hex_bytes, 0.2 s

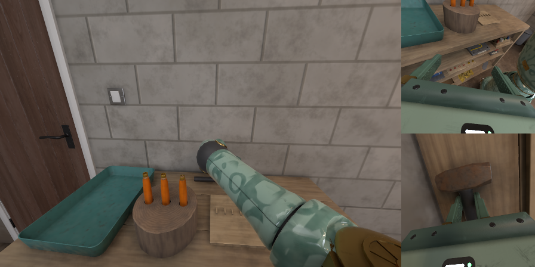R 137 486 653, 28 95 12, -6 14 -99, 26. L -373 357 22, 60 42 68, 74 3 -67, 110. Base. Head -48 19. Camera 504, 0 32 95, 100 0 0

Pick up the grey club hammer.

8057FA7E6800800800FFF800800800800800800000800800800800800
